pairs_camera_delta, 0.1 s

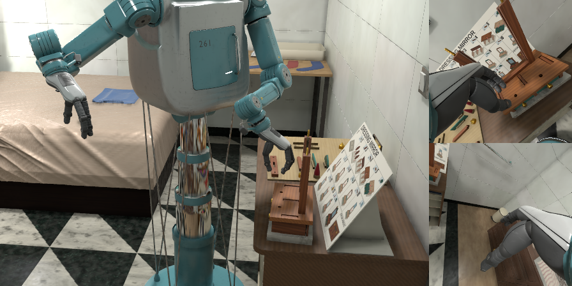R -355 -44 1263, -1 92 38, 65 30 -70, 96, tips 15 -12 123, 21 106 124, 4 106 125. L 201 82 1587, -3 93 36, -98 -9 17, 29, tips 15 -25 124, 24 -69 126, 7 -69 125. Base. Camera 832, 1 -93 -38

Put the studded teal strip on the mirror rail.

R: position x=+1 y=+0 z=+0 rotation rx=+0.0 ry=+0.0 rz=+0.1 thumb thumb_x=+0 thumb_y=+0 thumb_z=+0 index index_x=+0 index_y=+0 index_z=+0 | L: position x=+20 y=-18 z=+49 rotation rx=+0.5 ry=-0.9 rz=-0.5 grip=+1 thumb thumb_x=+0 thumb_y=+0 thumb_z=+0 index index_x=+0 index_y=+0 index_z=+0 middle middle_x=+0 middle_y=+0 middle_z=+0 | base forward=+0 left=+0 turn_left=+0.0
